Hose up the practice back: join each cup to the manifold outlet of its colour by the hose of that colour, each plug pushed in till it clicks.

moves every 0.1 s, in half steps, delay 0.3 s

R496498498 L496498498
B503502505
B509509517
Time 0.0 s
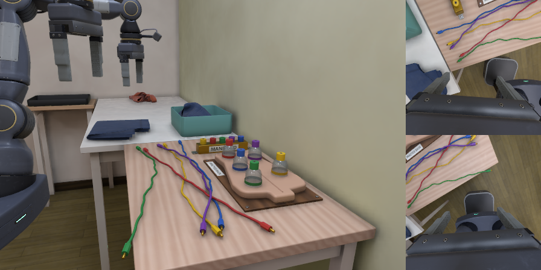C516 R440514395500600500487500401110e382466344 L441526493500600500487500401110e368466466

B518518534
B526527550
R503502503 L503502503 B532534561
B535538569
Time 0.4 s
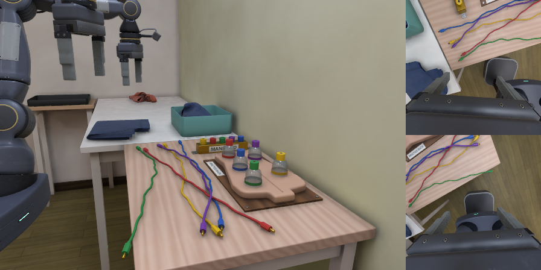C516 R442514399500600500490500400110e384466345 L440526497500600500490500401110e368466468

B536539572
B535538571
B533536566
B528530555
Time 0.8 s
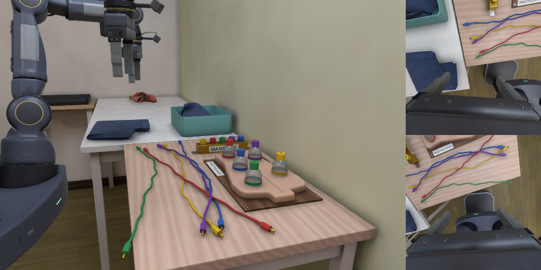C516 R454514430500600500508500400110e405466364 L434527526499600500508500400110e368466482

B521522541
B512512524
hold
hold
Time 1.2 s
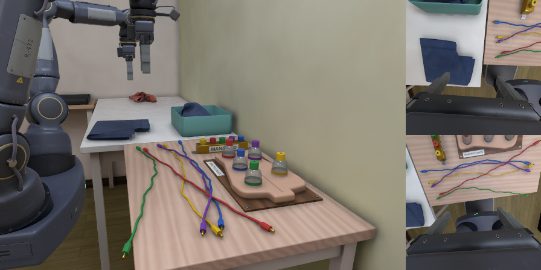C516 R459514461500600499526499403110e423466389 L423527552500600499525499403110e365466497

hold
hold
hold
hold
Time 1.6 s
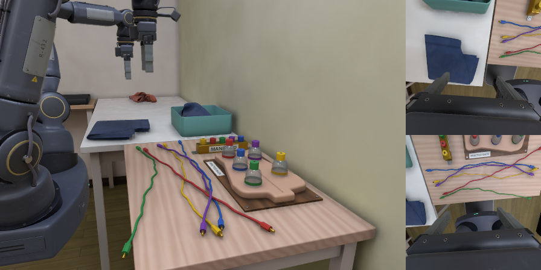C516 R459514464500600500528500404110e426466394 L420526555500600500528500404110e364466501

hold
R503506488499496502460 L503502493501504503460
R511514476497492503460 L510510487502508505460
R521528457493486506460 L519522478503514508460
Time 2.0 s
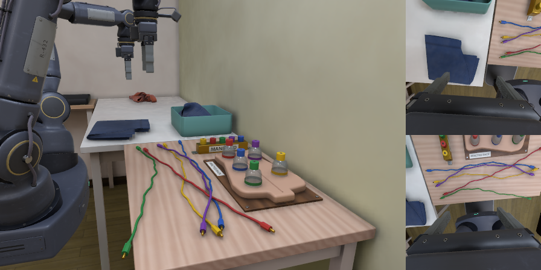C516 R459514465500600500528500404110e427466394 L421527555500600500528500404110e364466501

R529538439490478507460 L526530470504520511500
R537550422488472508460 L535538461506526516500
R543556412487468510460 L541542457506530520500
R546560406484466511460 L542544455506532520500
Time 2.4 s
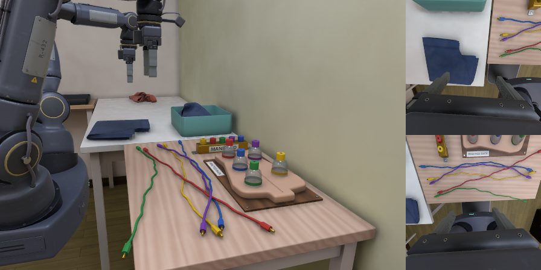C516 R462518459497600496535497406080e428466392 L423530552495600501521502402110e365466502

R548560405484466512466 L542546455507532518460
R548560405484466512500 L543546453507532518460
R548560405484466511500 L544546454505532519460
R548560405484466511500 L545546457505532519460
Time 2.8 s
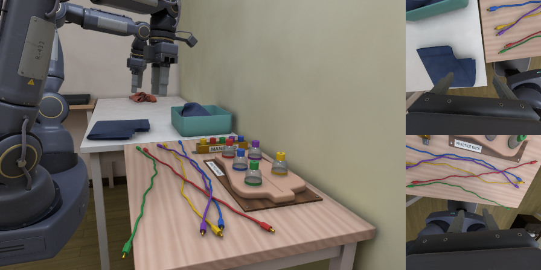C516 R471530442492599485556492417035e431467386 L432539544483598508499508400086e371467506

R548560407484464511500 L545546457506532520473
R547560409484466511500 L543544458507532518500
R548560405484466511500 L544546456507534518500
R548558407484466511500 L543546458507532518500
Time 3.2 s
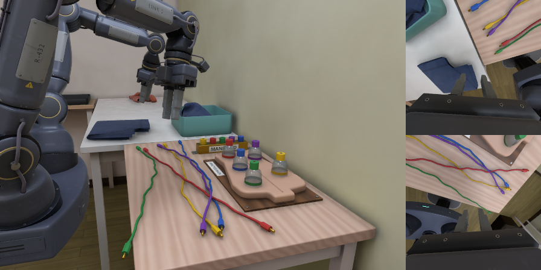C516 R481543423489595472574490434023e436468382 L441548536472595517475510404028e382470510

R550560406484464511500 L545546457506532520500
R547558414484466511500 L544544460505530518500
R543560416484466511500 L540548463505532518500
R537562431484466511500 L533552471507532518500
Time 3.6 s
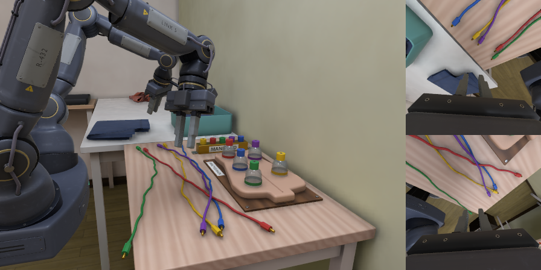C516 R491555404489591459589491456023e442471380 L450558527465589529452510413023e397474513

R528566447484466511500 L525558478506532520500
R517560471487470510500 L513556490505528518500
R507554484488474508500 L503554497504526515500
R502540495491480505500 L500538500502518510500
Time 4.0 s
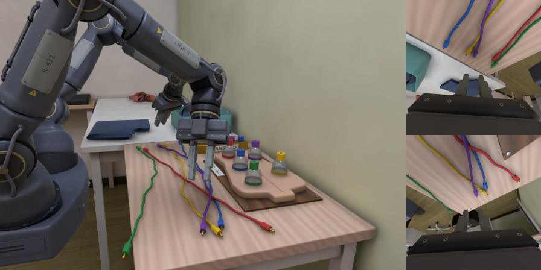C516 R500568388493585448598495479023e449475380 L458568520461582541433506426023e413480512

R498526499494486504500 L500524500502512505500
R497512501 L498512499
hold
R498498499 L498500499500500500500
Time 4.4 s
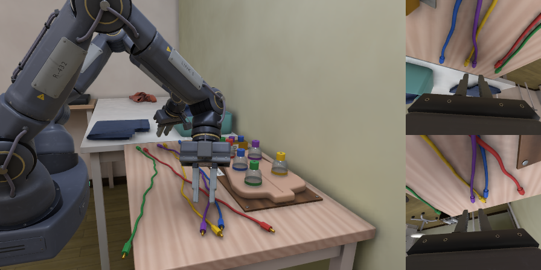C516 R502578385498580441600500496023e455479384 L460578519460577550422500437023e423486510

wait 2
L497498501
hold
L498498499
R498498499
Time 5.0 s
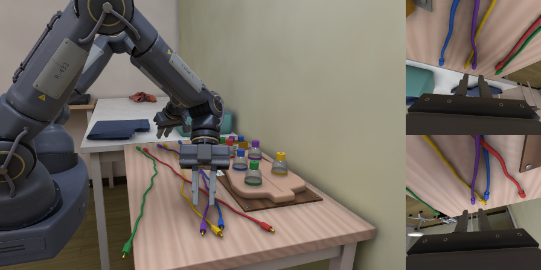C516 R502579385499580440600500498023e456480385 L460579519461577551421500439023e424487510

L496496498
R496496498
hold
R498498499
hold
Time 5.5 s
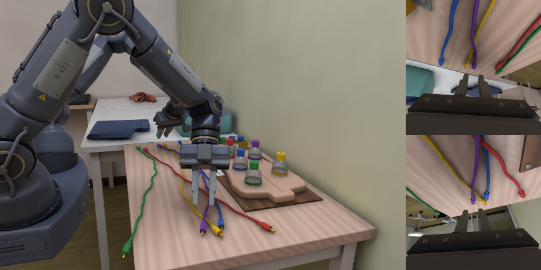C516 R502579385499580440600500498023e456480385 L460579519461577551421500439023e424486510

R498502495500500500496 L497502503498500499496
R497508483498502499500 L489508510495500496500
R495516472496504500500 L480514520491500491500
R494524460496506500500 L473522527486500487500
R495528461496506500500 L473528527484500486500
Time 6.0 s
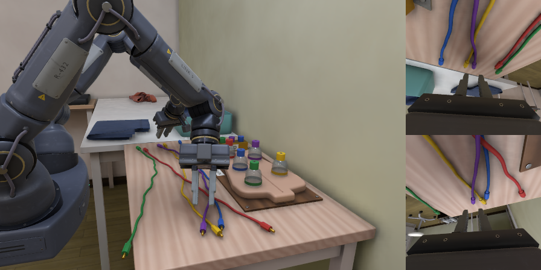C516 R502579385499580440600500498023e456480384 L459579520461577551421500439023e424486510

R497530468 L477532523485500489500
R498528479 L487528514490500493500
R498520490 L493522506
R499516497 L498516499499500497500
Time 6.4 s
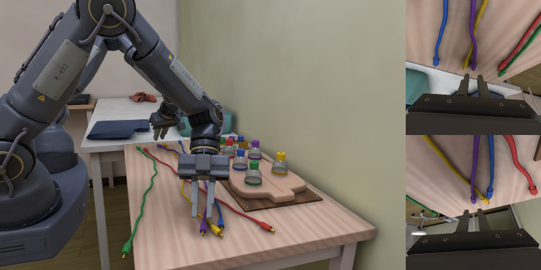C516 R501583379497578438600500495019e458481384 L456583524466582545421500439019e417484515

R498514499 L497514497
R500512500 L496512494e506510507
L491506490
R501500507 L488500488
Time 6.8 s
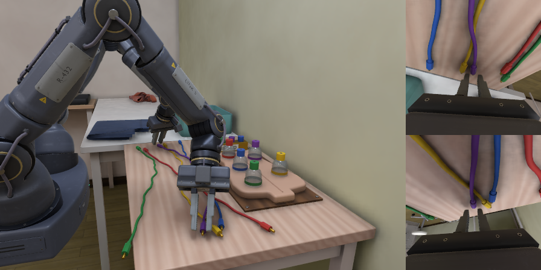C516 R501588375496578437600500494019e460483384 L453588526469586540421500439019e415485517

R501496518 L487498485
R501498527 L490498487
R500504529
R498506523500500500481 L500490500
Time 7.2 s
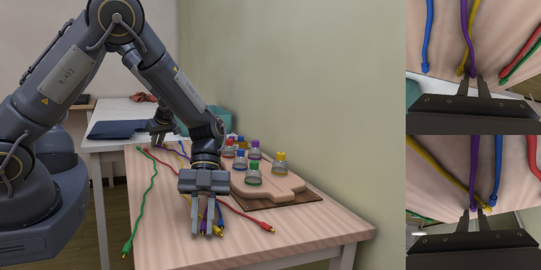C516 R501590376496578437600500494019e461485385 L452590525470587540421500439019e416485518

R499502513 L504476506
L508468501501500503504
L514474489507500505500
R499500497 L522478475513500510500
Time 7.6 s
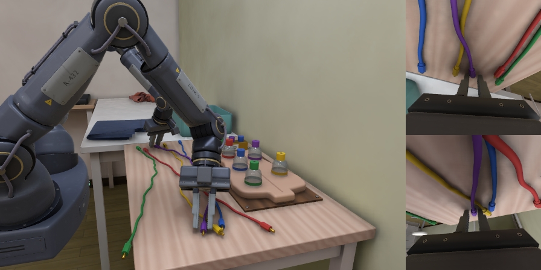C516 R501591381496578437600500494019e462486388 L451590523470587540421500439019e415485517

L529476465520500515500
L532476462521500516500
L525478467518500514500
L515486480511500509500
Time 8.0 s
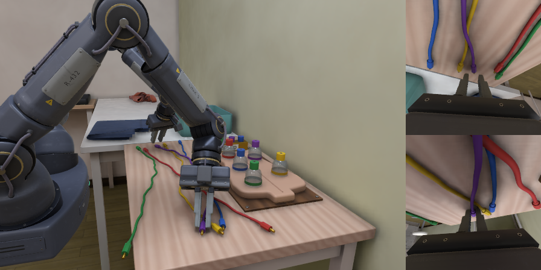C516 R501591382496578437600500494011e462486388 L453585522467585542421500439022e417484515

L506492492
hold
hold
L498500499
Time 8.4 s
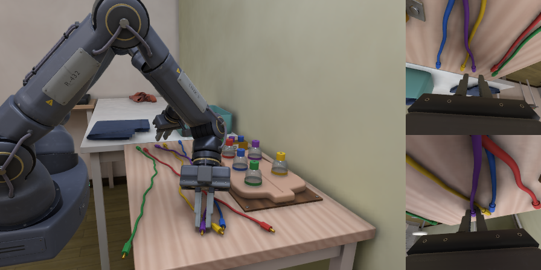C516 R501591382496578437600500494011e462486388 L459581516459575552421500439023e427488508

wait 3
L493504506502494501496
L488512512502490501500
L480524520502484501500
L480534522502484501500
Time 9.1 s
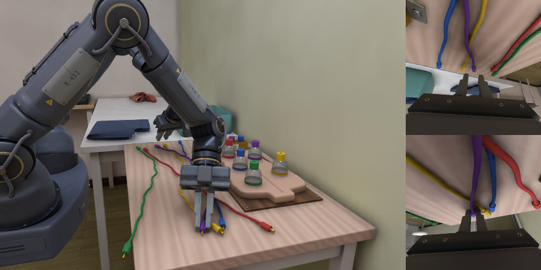C516 R501591382496578437600500494011e462486388 L460580515459574553421500439023e427488508

L480538520502488501500
L485536513500492500500
L490524507
L495514502500500500500
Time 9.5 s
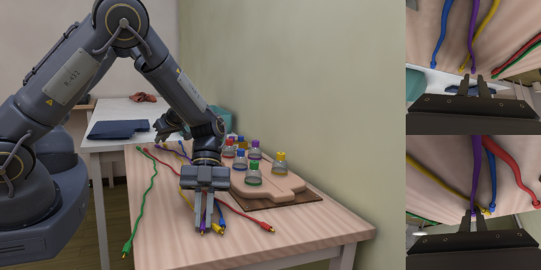C516 R501591382496578437600500494011e462486388 L457585519453573550427500431019e429491510

L497506501
hold
hold
L497504501500500500481
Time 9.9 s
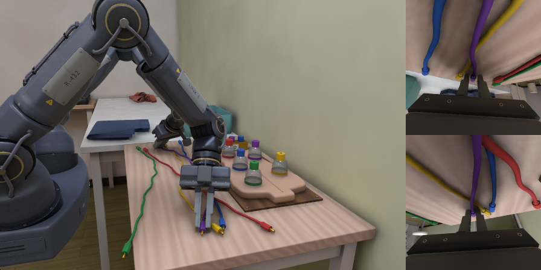C516 R501591382496578437600500494011e462486388 L455591521451573548430500429019e431493511

hold
hold
hold
hold
hold
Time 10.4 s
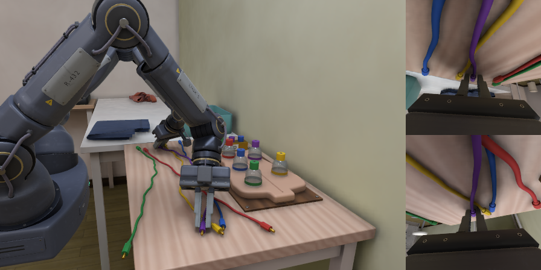C516 R501591382496578437600500494011e462486388 L455591520451572549429500429013e431494511

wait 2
R498492499505500498500 L499494502498500495500
R499480502510502498500 L500484500492500492500
R502462505517504497500 L503464499486502487500
R504448511524504495500 L510448498481502483500
R514436517531504494500 L522432499476502476500
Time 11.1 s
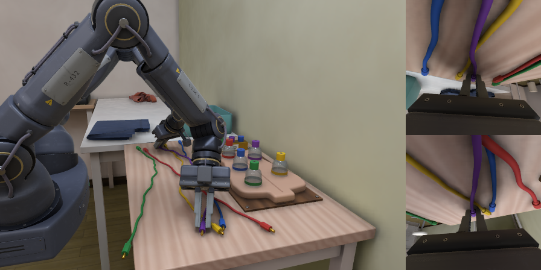C516 R501590382496578438600500494011e461486388 L455590521451573548430500429011e430493511

R526428525536504492500 L533424504473500473500
R539424530538506493500 L548422510471500472500
R547426536536506492500 L555426513472502474500
R555426539538506493500 L563424515471502472500e462492521
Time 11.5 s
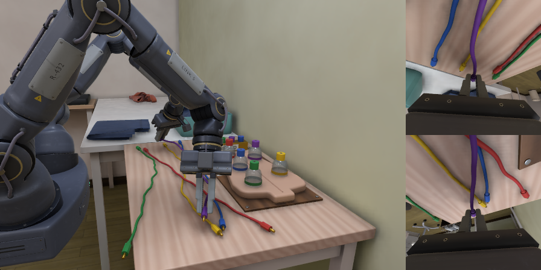C516 R503581384497587451600498491011e455479379 L457581520461583539429499430012e420485514

R553430539538506493500 L563426517471502472500
R553428539538506493500 L564426518471502472500
R552434541538506493500 L563432517471502472500
R549446543536506492500 L559446515471502472500
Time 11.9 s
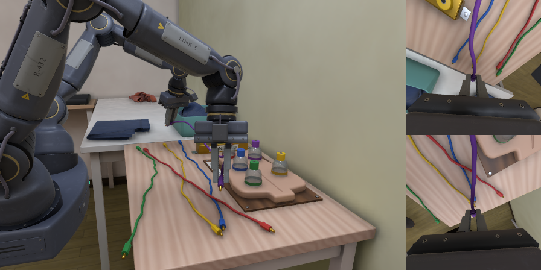C516 R511568390500596472599496487012e450476371 L467568522476594523428498431012e409481517

R547456547539506491500 L560456513471500472500
R541470551539506491500 L557474510471500472500
R537480554539506491500 L556486507471502472500
R537486556538506493500 L553494508472502470500
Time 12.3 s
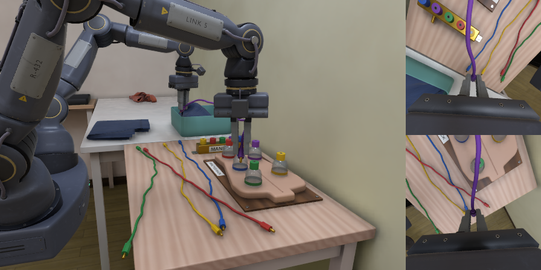C516 R522554398504600498598495481012e450477367 L480553526495600503427498432012e406482521

R536488557538506493500 L554496506472502470500
R537492556539506491500 L554496506469502471500
R533492558539506491500 L554498506471502472500
R532492562536504492500 L552502506472500474500
